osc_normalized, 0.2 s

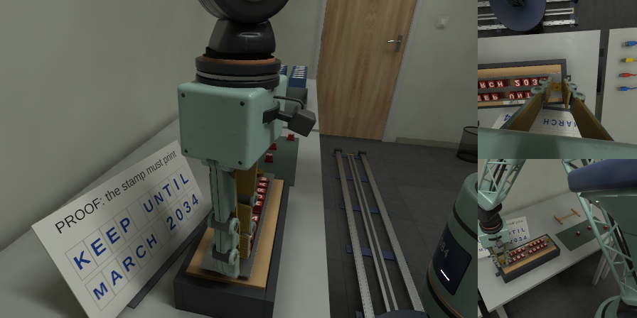R 582 305 110, 0 1 -100, 20 98 1, 28. Base. Camera 512 624 413, 18 -88 -43, -98 -21 3

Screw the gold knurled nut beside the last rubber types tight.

[-0.001, -0.009, 0.000, 0.001, -0.003, 0.128, 0.77, 0.000, 0.000, 0.000]
